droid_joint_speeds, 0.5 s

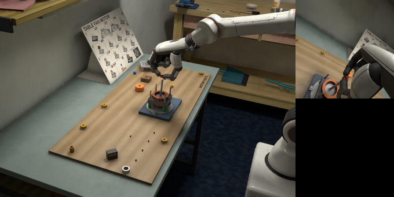R joints 6 -12 118 -12 32 -2, 603 -44 166, 16 -2 -99, 97 -16 16, 4, tips 25 48 155, 26 81 157, 9 64 90, -14 61 80, -31 59 73. Torso joints 335. Base. Camera 213 1103 766, 31 -81 -50, -92 -38 4

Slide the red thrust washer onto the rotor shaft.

[0.00, -0.01, -0.05, -0.02, 0.07, -0.02, 1.00, 0.000, 0.002, -0.001, 0.000, 0.002, 0.000, 0.000, 0.000, 0.000, 0.000, 0.000, 0.000, 0.000, 0.000, 0.000, 0.000, 0.000, 0.000, 0.000]
